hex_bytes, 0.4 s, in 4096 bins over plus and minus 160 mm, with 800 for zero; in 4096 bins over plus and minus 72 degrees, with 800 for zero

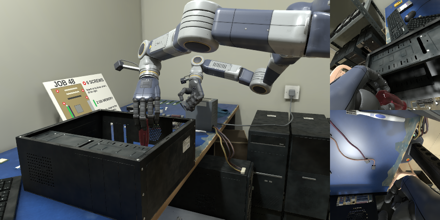R 72 239 1102, -65 24 -73, 50 85 -16, 8, tips 18 31 106, 18 63 108, 7 44 74, -10 40 66, -21 39 59. L -71 223 749, 0 100 -1, 9 1 100, 22, tips 16 -30 124, 22 -66 125, 5 -68 125, -12 -59 120, -28 -65 109. Base. Camera 411, 0 24 97, 100 2 0

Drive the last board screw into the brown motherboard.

800800800800800800E9F80080080080080080080080080080080080080080080080480382D800800800EE2800800800800800800800800800800800800800800800800800800
